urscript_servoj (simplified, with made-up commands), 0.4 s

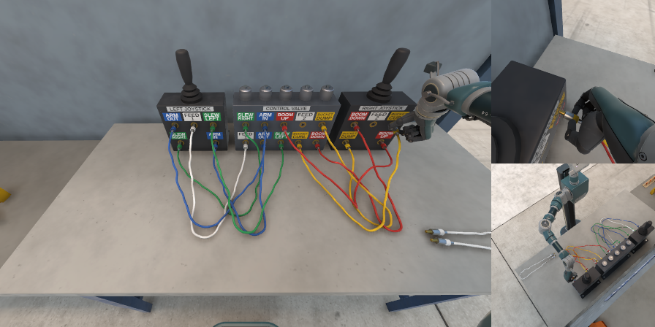R joints 109 59 -121 62 -93 64 -72, 654 -507 112, 41 34 -85, -2 -92 -38, 3, tips 18 34 106, 18 58 108, 7 46 62, -10 43 56, -22 42 50. Torso joints 660. Base. Head 0 47. Camera 133 -5 520, 68 0 -73, 0 -100 0
servoj([1.9034, 1.0304, -2.1053, 1.0851, -1.6260, 1.1173, -1.2534])
rq_move(246)
set_thumb([0.018, 0.034, 0.106])
set_index([0.018, 0.058, 0.108])
set_middle([0.007, 0.046, 0.062])
set_ring([-0.010, 0.043, 0.056])
set_little([-0.022, 0.042, 0.050])
set_torso([0.660])
set_base([0.000, 0.000, 0.0000])
set_head([0.0002, 0.8210])

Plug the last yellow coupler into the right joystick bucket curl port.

servoj([1.9030, 1.0176, -2.0949, 1.0577, -1.6089, 1.1240, -1.2962])
rq_move(255)
set_thumb([0.018, 0.049, 0.098])
set_index([0.022, 0.041, 0.096])
set_middle([0.007, 0.045, 0.062])
set_ring([-0.010, 0.044, 0.055])
set_little([-0.021, 0.042, 0.051])
set_base([0.000, 0.000, -0.0002])
